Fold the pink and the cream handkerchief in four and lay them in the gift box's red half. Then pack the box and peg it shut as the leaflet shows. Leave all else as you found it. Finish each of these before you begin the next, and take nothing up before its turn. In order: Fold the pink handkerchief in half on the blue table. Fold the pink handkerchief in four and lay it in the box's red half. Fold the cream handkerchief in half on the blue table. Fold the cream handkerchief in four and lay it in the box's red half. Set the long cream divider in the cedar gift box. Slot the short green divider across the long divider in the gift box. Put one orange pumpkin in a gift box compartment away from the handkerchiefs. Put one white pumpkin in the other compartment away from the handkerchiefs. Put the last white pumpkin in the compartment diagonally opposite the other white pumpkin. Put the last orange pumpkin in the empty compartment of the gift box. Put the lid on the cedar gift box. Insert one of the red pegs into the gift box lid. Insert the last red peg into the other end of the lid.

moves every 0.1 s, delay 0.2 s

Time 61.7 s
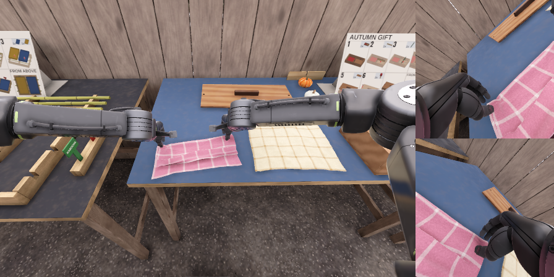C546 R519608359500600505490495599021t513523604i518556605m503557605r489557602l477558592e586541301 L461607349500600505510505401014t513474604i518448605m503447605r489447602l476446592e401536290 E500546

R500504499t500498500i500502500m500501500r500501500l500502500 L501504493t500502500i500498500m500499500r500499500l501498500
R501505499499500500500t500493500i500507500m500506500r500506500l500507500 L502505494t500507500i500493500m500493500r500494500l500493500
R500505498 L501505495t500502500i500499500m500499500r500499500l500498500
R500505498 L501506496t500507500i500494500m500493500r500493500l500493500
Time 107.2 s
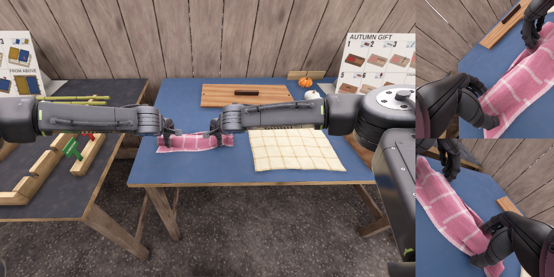C546 R510612359499600505473495596054t512506605i518574606m503572605r489573602l477573592e581544303 L467610357500600506496506400053t513493604i518428605m504428605r489428602l477426592e405540294 E500546

Rt500502500i500501500m500499500r500496500l500497500
Rt500507500i500499500m500497500r500495500l500496500
Rt500499500i500502500m500499500r500499500l500501500
Rt500504500i500498500m500498500r500497500l500498500
Rt500500499i500500499r500501500l500501500 Lt500498500i500503500m500503500r500503500l500503500
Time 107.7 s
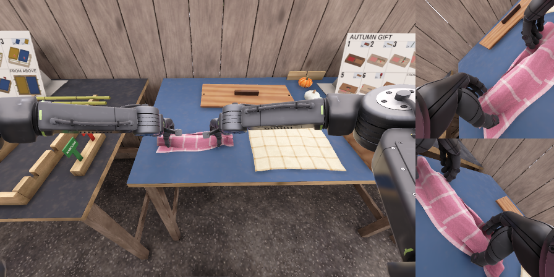C546 R510612359499600505473495596049t512509605i518573606m503570605r489569602l477572592e581544303 L467610357500600506496506400051t513492604i518429605m504428605r489428602l477426592e405540294 E500546

Rt500501500i500498500l500499500 Lt500496500m500501500
Ri500497500r500501500 Lt500491500i500505500m500502500
Ri500497500 Lt500498500i500501500
Rt500502500i500499500m500497500r500497500l500498500 Lt500499500i500502500m500503500r500503500l500502500
Rt500501500m500499500r500496500l500496500 Lt500499500m500501500
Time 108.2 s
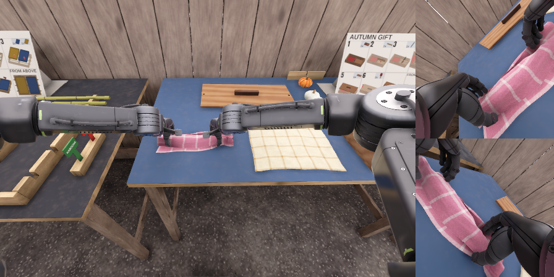C546 R510612359499600505473495596046t512510605i517569606m503569606r489569602l477571592e581544303 L467610357500600506496506400042t513486604i518433605m504430605r490431602l477429592e405540294 E500546

Rt500506499i500498499m500498499r500495500l500495500 Lt500493499i500504500m500502500
Rt500501500i500498500m500499500r500499500l500499500 Lt500499500i500501500m500501500
Rt500503500m500498500r500501500l500501500 Lt500502500m500502500
Rt500499500i500498500m500499500
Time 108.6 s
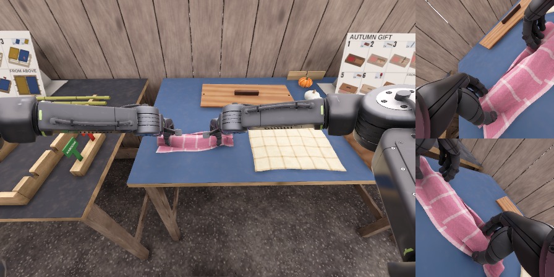C546 R510612359499600505473495596041t513514604i517568605m503567605r489565602l477566592e581544303 L467610357500600506496506400037t513483604i518435605m504432605r490434602l477431592e405540294 E500546

Rt500502500i500497500m500497500r500499500l500499500 Lt499500500i500502500m500502500r500503500l500503500
Rt500503500i500498500m500499500r500498500 Lt500497500i500501500m499500500
Rt500508499i500497500m500498500 Lt500492499i500503500m500501500r500502500
Rt500501500i500499500r500497500l500497500 Lt500499500i500500501r500502500l500503500
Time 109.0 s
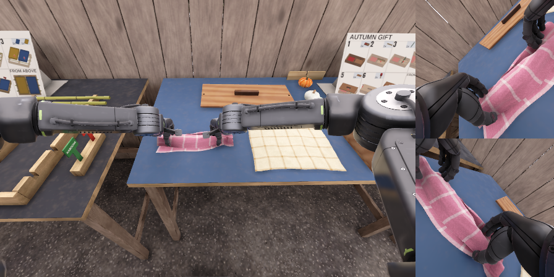C546 R510612359499600505473495596037t513515605i517565605m503564605r489565602l477567592e581544303 L467610357500600506496506400038t513485604i518436605m503434605r490436602l477433592e405540294 E500546

Rt500505499i500496499m500497499r500494500l500494500 Lt500495499i500503500m500503500r500505500l500505500
Rt500499500i500498500m500498500r500498500l500499500 Lt500501500i500502500m500502500r500502500l500502500
Rt500502500m500499500r500496500l500496500 Lt500499500m500501500r500503500l500503500
Rt501507499i500497500m500499500 Lt500494500i500504500m500501500r500503500l500503500
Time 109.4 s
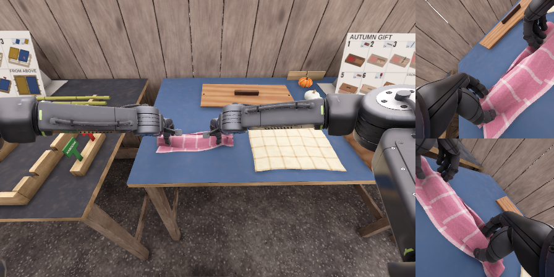C546 R510612359499600505473495596030t513519604i517562605m503562605r489561602l476563592e581544303 L467610357500600506496506400031t513481604i518438605m503436605r490439602l477437592e405540294 E500546

Rt500500501i500499500m501500500r500499500l500499500 Lt501488498i500507499m500503499
Rt500497500m500499500r500502500l500502500 Lt501486497i500508498m500504499l500502500
Rt499498500i500498500m500498500r500500499l501500500 Lt501489497i500507498m500505499r500503500l500503500
Rt500502500i500499500m499500500r500497500l500497500 Lm500504500r500503500l500503500
Rt500509499i500497500m500499500l500496500 Lt500498500i500502500r500503500l500503500
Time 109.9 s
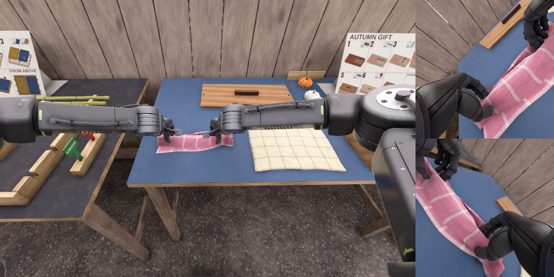C546 R510612359499600505473495596029t513519604i517561605m504561605r489560602l476562592e581544303 L467610357500600506496506400015t514469602i518446604m503439604r490442602l477441592e405540294 E500546

Rt500499500i501500500r500499500l500499500 Lt499502501i500500501r500503500l500503500
Rt500503499i500497500m500498500r500497500l500497500 Lt499502501i500501501m500501500r500503500l500503500
Rt500499500i500499500r500499500l500499500 Lt500497500i500503500m500503500
Rt500499500i499500500m500501500r500498500l500498500 Lt500497500r500502500l500502500
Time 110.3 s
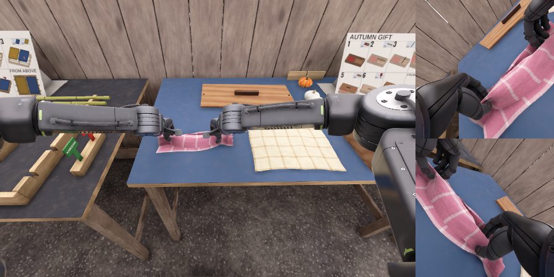C546 R510612359499600505473495596024t513523604i518559605m503560605r489557602l477559592e581544303 L467610357500600506496506400009t514467602i518448604m503443604r490446602l477444592e405540294 E500546

Rt500505500i500498500m500499500r500498500l500498500 Lt500499500i500501500r500502500l500502500
Rt501511498i500494499m500497500 Lt500503501r500503500l500503500
Rt501513496i500493498m500496499 Lt499504502i500499501
Rt501511497i500493498m500496499r500498500l500498500 Lt500502501
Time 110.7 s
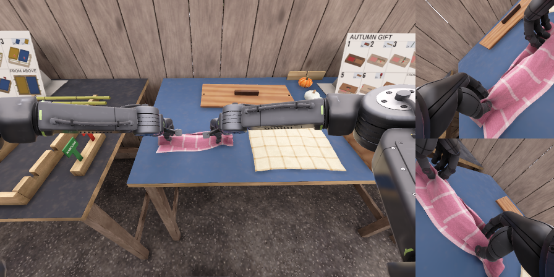C546 R510612359499600505473495596021t513525604i517557605m503559605r489554602l476556592e581544303 L467610357500600506496506400006t514466602i518450604m503445604r490449602l477447592e405540294 E500546

Rm500496499r500498500l500497500 Lt500499500i500501500m500501500l500501500
Rr500498500 Lt500496499i500503499m500502500r500501500l500501500
Rt500503499i500497500r500498500 Lt501492497i500505498m500503500
Rm500498500r500498500l501498500 Lt501491497i499505499m500503500r500501500l500501500
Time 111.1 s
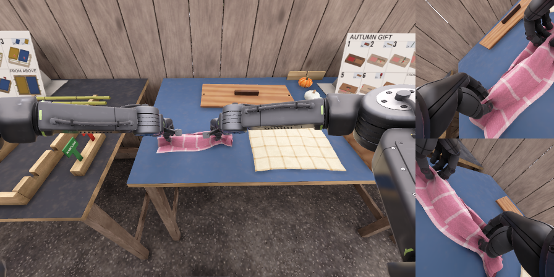C546 R510612359499600505473495596003t514537601i517550603m503554604r490552602l476554592e581544303 L467610357500600506496506400008t513468603i518450605m503446604r490451602l477449592e405540294 E500546

Rt500503499r500498500 Li499505499r500501500
Rt500503499i500496499m500498500r500498500 Lr500501500l500501500
Rt500504499r500498500l500499500 Lt501493497i500506498m500503499r500502500l500502500
Rm500498500l500499500
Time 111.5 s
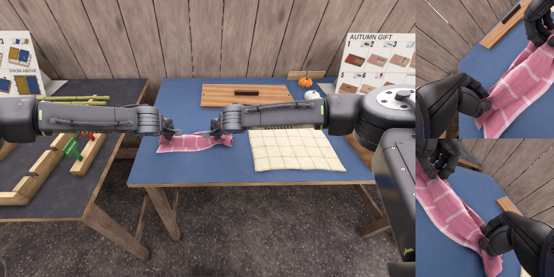C546 R510612359499600505473495596001t514537601i518549604m503552604r490549602l477551592e581544303 L467610357500600506496506400001t513464602i517452605m503449604r490452602l476451592e405540294 E500546

hold
Ri500495499r500499500l500499500
Rt500505499m500498500l500499500
Rr500499500
Rt500506498i499494498m500497499r500498500l500498500
hold
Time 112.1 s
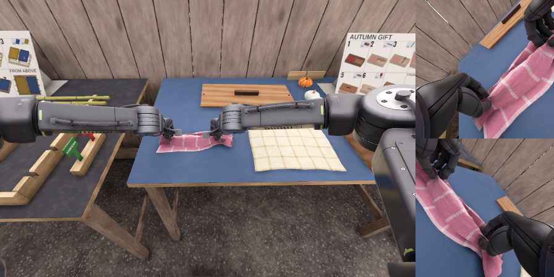C546 R510612359499600505473495596000t514537602i518549605m503551605r490548602l477550592e581544303 L467610357500600506496506400001t514464602i518452605m503449604r490454602l476452592e405540294 E500546

Rt500506498i499493498l500498500
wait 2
R500497499t500507497m501497499r500499500 L501497499
R500495500l500499500 L500495500
R500491501i500492497 L500492500
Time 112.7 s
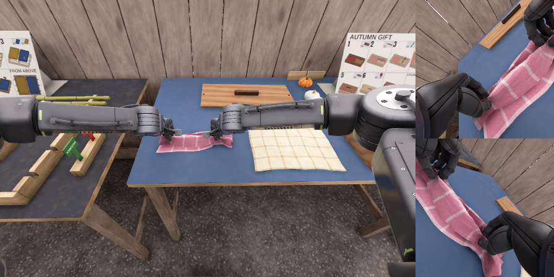C546 R510612359499600505473495596000t514538602i517549605m503550604r490546602l477547592e581544303 L467610357500600506496506400001t514464602i518452605m503449604r490454602l476452592e405540294 E500546

R500488501e499492500 L500489501e501492499
R500485502e499489499 L500486502
R500484502 L500484502
R500483502 L500484502
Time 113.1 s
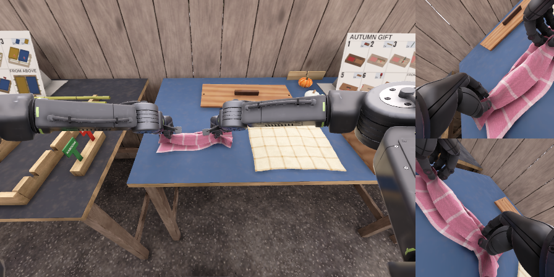C546 R510608360499600505473495596000t514538602i518549605m504550604r490545602l477546592e581541303 L467607358500600506496506400001t514464602i518452605m503449604r490454602l476452592e405537293 E500546

R500482502 L500483502
R500482502 L500483503
R500482502 L500483503
R500482502 L500484503
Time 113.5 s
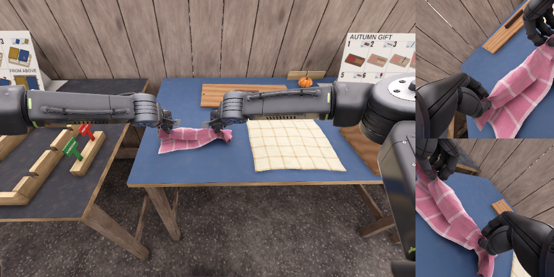C546 R509602361499600505473495596000t514538602i518549605m504550604r490545602l477546592e581538302 L466601359500600506496506400001t514464602i518452605m503450604r490454602l476452592e405535293 E500546

R500482503 L500484502
R500484502 L500485502
R500485502 L500486502
R500488501 L500488502e503492500
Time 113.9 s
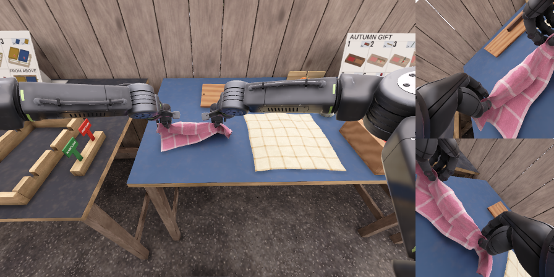C546 R509596362499600505473495596000t514538602i518549605m504550604r490545602l477546592e581535302 L466595361500600506496506400001t514464602i518452605m503450604r490454602l476452592e405532292 E500546

R501491501 L500491501
hold
hold
hold
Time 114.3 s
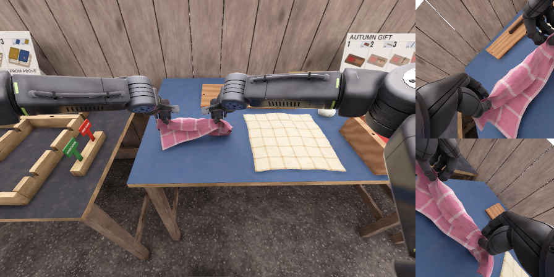C546 R509593363499600505473495596000t514538602i518549605m504550604r490545602l477546592e581534302 L466593361500600506496506400001t514464602i518452605m503450604r490454602l476452592e405530292 E500546

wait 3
R500501499 L500501500
R500503500 L500503503499501500500
R500507502500501500500 L500506507499502500500
R500510504 L500509511499502500500
R500513505499502500500e492505504 L500512513499503500500
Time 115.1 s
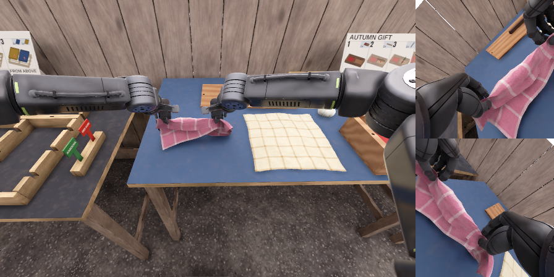C546 R509594363499600505473495596000t514538602i518549605m504550604r490545602l477546592e581535302 L466594362501600505495505400001t514464602i518452605m503450604r490454602l476452592e406531292 E500546

R499514505499502500500 L500513514499503500500
R500515505499502500500 L500514514499503500500
R499515505499502500500 L500515514499503500500
R500516505499502500500 L500515514499503500500
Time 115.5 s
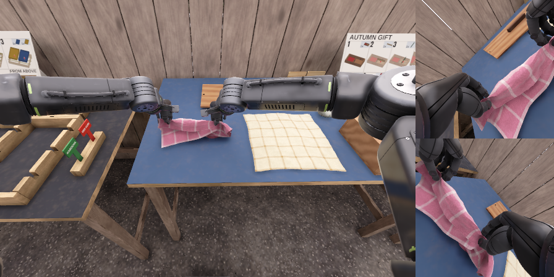C546 R509599365499600503475497597000t514538602i518549605m504550604r490545602l477546592e579537303 L466598367501600503492504400001t514464602i518452605m503450604r490454602l476452592e408534295 E500546

R500516505499502500500 L500516514498503501500
R500516505499502500500 L500516513498503501500
R499515505499502500500 L500517512499503500500
R499514505499502500500 L501516511499502500500
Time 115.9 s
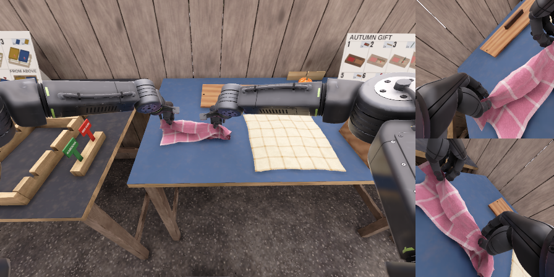C546 R509605367499600502477498597000t514538602i518549605m504550604r490545602l477546592e576541304 L466604372500600501488501401001t514464602i518452605m503450604r490454602l476452592e412538298 E500546

R500513505499502500500 L500515509500502500500
R500510504 L501512507
R500507502 L500508504
L500504502500500500500
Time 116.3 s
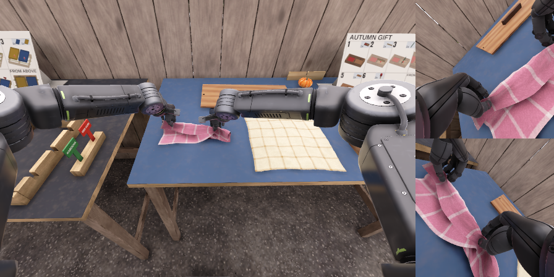C546 R509610369499600500480500598000t514538602i518549605m504550604r490545602l477546592e574544305 L466610376500600500485500401001t514464602i518452605m503450604r490454602l476452592e415542300 E500546

hold
Rt500503499i500495498m500498500r500501500l500502500 Lt500496499i500504499m500501500r500499500l500499500
Rt499495501i500500499m500501500r500505500l500505500 Lt499505501i500499500m500499500r500495500l500495500
Rt499488502i500504500m500503500r500507500l500507500 Lt499511503i500495501m500497501r500493500l500493500
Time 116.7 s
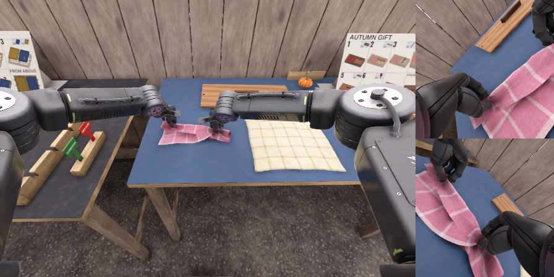C546 R508611370499600500480500598000t514537602i518549605m504550605r490546602l477547592e574545305 L466612377500600500485500401001t514464602i518452605m503449604r490454602l476452592e415543300 E500546

Rt499487502i500505500m499504500r500508500 Lt499512503i500494501m500497501r500493500l500493500
Rt499490502r500505500l500505500 Lt500509502r500496500
Rt500496501m500501501 Lt500503500i500498500
hold
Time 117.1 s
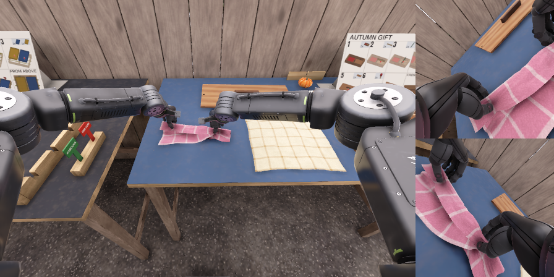C546 R508611370499600500480500598014t513527604i518553605m503553605r489553602l477553592e574545305 L466612377500600500485500401015t512474605i518447605m503447605r490447602l476445592e415543300 E500546

Rt500498500i500503500m500503500r500503500l500504500 Lt500501500i500499500m500498500r500499500l501499500
Lt500503500i500498500m500497500r500497500l501497500
Li500498500
hold
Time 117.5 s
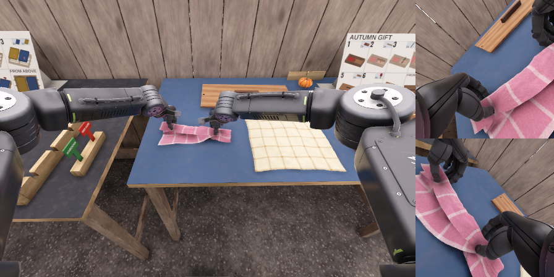C546 R508611370499600500480500598021t513523605i518556605m503556605r489557602l477558592e574545305 L466612377500600500485500401020t513477605i518445605m503444605r490444602l477442592e415543300 E500546

Rt500497500i500502500m500502500r500503500l500503500 Lt500502500i500498500m500498500r500498500l500498500
Rt500497500m500502500 Lt500503500i500497500m500497500r500497500l500497500
hold
hold
Rt500497500i500503500m500503500r500502500l500502500 Lt500502500i500498500m500498500r500499500l500499500
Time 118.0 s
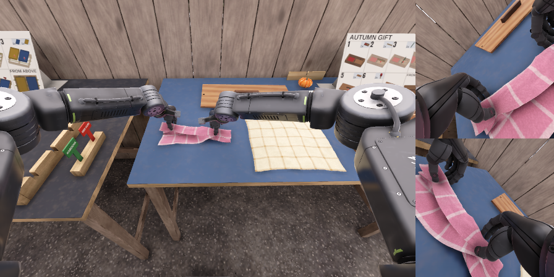C546 R508611370499600500480500598025t512521604i518558605m503558605r489559602l477561592e574545305 L466612377500600500485500401025t512479605i518442605m503442605r490441602l477439592e415543300 E500546

Rt500497500r500503500l500503500 Lt500503500i500497500m500497500r500497500l500497500
Rt500497500
hold
Rt500497500i500503500m500503500r500502500l500502500 Lt500502500i500498500m500498500r500498500l500498500
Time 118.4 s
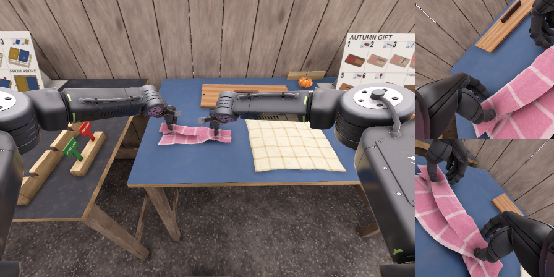C546 R508611370499600500480500598031t512518604i518561605m503561605r489562602l477564592e574545305 L466612377500600500485500401032t512482605i518439605m503439605r490438602l477436592e415543300 E500546

Rt500497500r500503500l500503500 Lt500503500i500497500m500497500r500497500l500497500
Rr500502500
hold
Rt500497500i500503500m500502500r500502500l500502500
R501496499 L500496499
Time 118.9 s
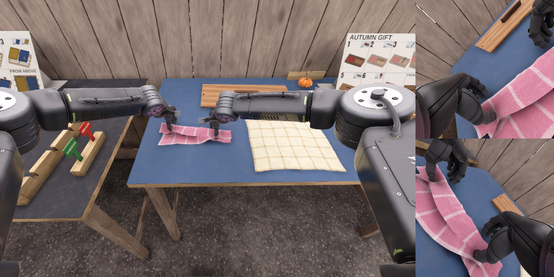C546 R508611370499600500480500598037t512515604i518564605m503564605r489565602l477567592e574545305 L466612377500600500485500401038t512486604i518436605m503435605r490435602l477433592e415543300 E500546

R501492499m500502500r500502500l500502500 L500493498
R502484498500501500500t500498500i500502500m500503500r500502500l500502500 L500488497501499500500e501493500
R504478498500502500500t501498500i500502500r500503500l500502500e502487498 L500484496e499490498
R508474497500502500500t501497500i500503500m500503500r500503500l500503500e505484497 L499480494501499500500e497489497
R512472497500502500500 L498478492501498500500e494489495
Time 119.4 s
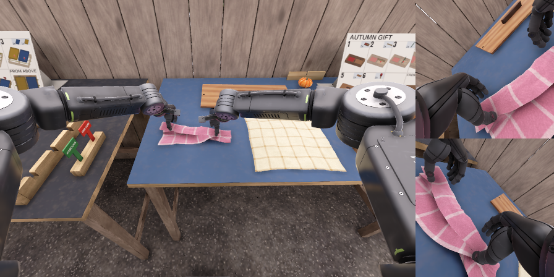C546 R509608370499600500481500598043t512512604i518567605m503567605r489567602l476569592e574542305 L466609377500600500486500401038t512486604i518436605m503435605r490435602l477433592e415540299 E500546

R517473496500503500500t500496500i500503500m500503500r500503500l501503500 L497478488e491489493
R521475496t500498500r500502500 L497480485501498500500e490489492
R524478496500503500500t500496500i500503500m500504500r500504500l501503499 L496483482501499500500e487490490
R526481495t500498500m500502500r500502500l500501500 L495486480501499500500e487491490
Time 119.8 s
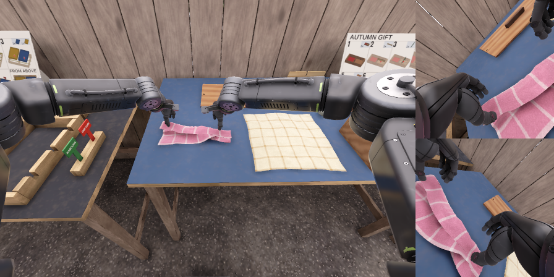C546 R513599369499600500484499599049t513508604i518570605m503570605r489571602l477573592e579536303 L465602374500600501487501401038t512486604i518436605m503435605r490435602l477433592e411536297 E500546

R528484495500503500500t500496500i500504500m500504500r500504500l500503499 L494489479501499500500
R529487494t500498500i500502500m500502500r500502500l500502500 L494492477501498500500
R528490495500502500500t500497500i500503500m500503500r500503500l500502499 L495494478
R526492495 L495496480501499500500
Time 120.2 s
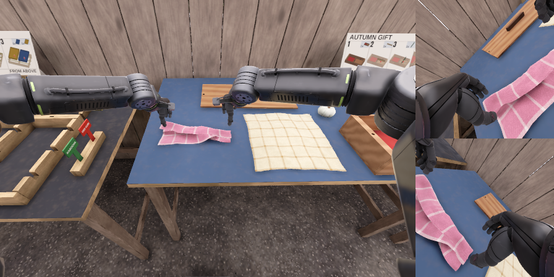C546 R522592367499600501487499599056t513505605i518574605m503574605r489574602l477576591e587533299 L463597368500600503489503401038t512486604i518436605m503435605r490435602l477433592e406533293 E500546

R521495496 L496497484
R515496497500501499500l500499500 L497498488
Rl500499501 L498499493
hold
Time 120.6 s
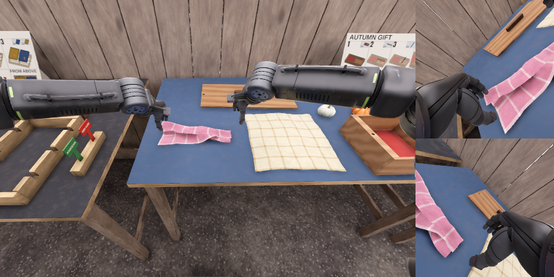C546 R531590366499600501488499599060t513503605i518576605m503576605r489576602l477577591e593533295 L461596361500600504490504401038t512486604i518436605m503435605r490435602l477433592e402533290 E500546

R501499499
Rl500501500
hold
hold
L501501499
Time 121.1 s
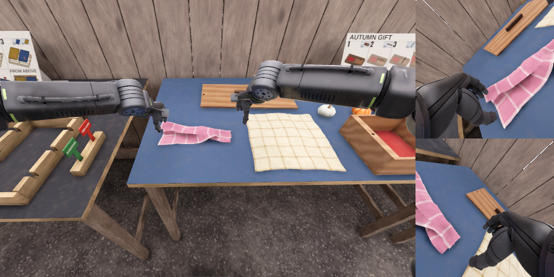C546 R532590366500600501489499599060t513503605i518576605m503576605r489576602l477577591e593533295 L461596360500600504490504401038t512486604i518436605m503435605r490435602l477433592e401533289 E500546

L501504500500499500500m500501500r500501500l500501500
L501509500
L501512501500498500500i500501500
L502515501500498500500t500499500
L502517501500498500500m500501500
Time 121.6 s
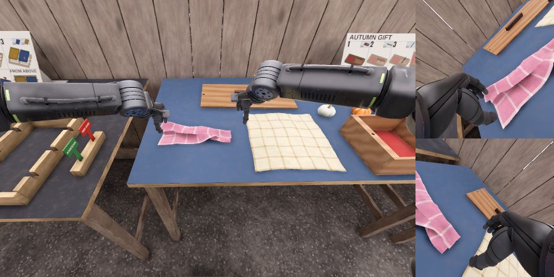C546 R532590366500600501489499599060t513503605i518576605m503576605r489576602l477577591e593533295 L461598361500600504491504400038t512486604i518436605m503436605r490435602l477434592e402534290 E500546

L502517501500497500500e506506506
L501517500r500501500l500501500
L501517500501497500500
L501518500
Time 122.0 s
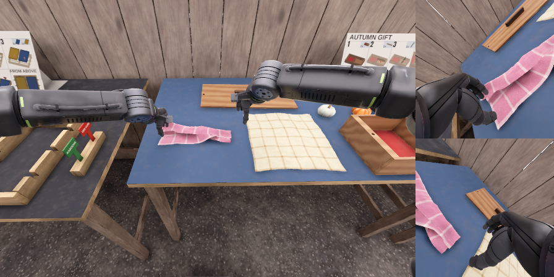C546 R532590366500600501489499599060t513503605i518576605m503576605r489576602l477577591e593533295 L462604361500600504494504400036t512485605i518436605m503437605r490436602l477434592e404536292 E500546

L501517500500498500500
L500516499500498500500
L500512499
L500508499
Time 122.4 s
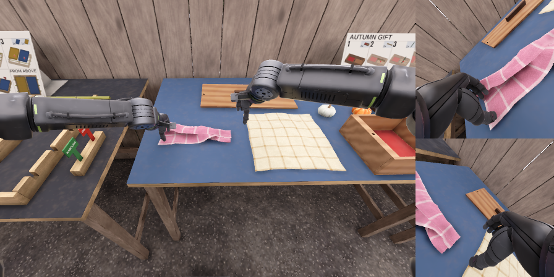C546 R532589366500600501489499599060t513503605i518576605m503576605r489576602l477577591e593533295 L462610362500600504496504400036t512485605i518436605m503437605r490436602l477435592e405540294 E500546

L501504499
hold
hold
L500499499
